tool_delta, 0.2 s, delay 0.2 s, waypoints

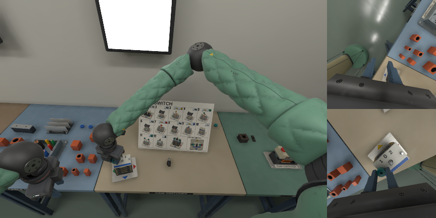R -204 686 351, 0 100 0, 96 0 -29, 24. L -341 579 189, 0 100 0, -25 0 97, 33. Base. Camera 1681, 4 69 73, 100 -5 0

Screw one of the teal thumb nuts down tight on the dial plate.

R501499500500500605495 L500500500 B500500500
